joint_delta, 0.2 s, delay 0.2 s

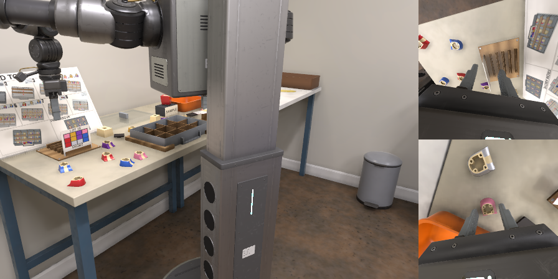R joints 82 10 -123 23 -68 27 40, 679 -318 31, 0 0 -100, -95 32 0, 46. L joints 113 73 -119 133 -80 0 58, 350 434 152, 0 0 -100, 100 -1 0, 46. Torso joints 753. Base. Camera -782 494 425, 82 -47 -33, -50 -87 1

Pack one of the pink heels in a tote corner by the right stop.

R486482448470529550515500 L500500500499500500499500
